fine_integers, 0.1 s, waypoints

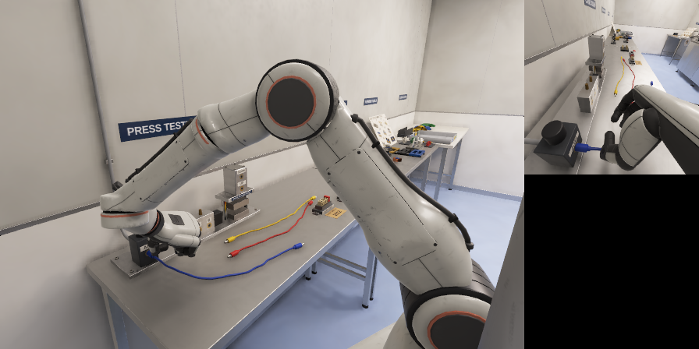R 651 291 79, 48 10 -87, 18 -98 -2, 11, tips 25 44 154, 25 90 156, 9 61 105, -14 57 94, -31 56 84. Base. Camera -102 382 529, 85 -44 -30, -46 -89 -1
65061,29122,7857,-29675,-2669,-7810,1080,2458,4357,15445,2460,9002,15643,919,6132,10468,-1397,5688,9367,-3064,5596,8397,0,0,0

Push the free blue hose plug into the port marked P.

64544,26802,7490,-30066,-1252,-7749,1115,2475,4329,15394,2456,8950,15623,914,6151,10500,-1404,5688,9369,-3037,5599,8412,-15,-38,1
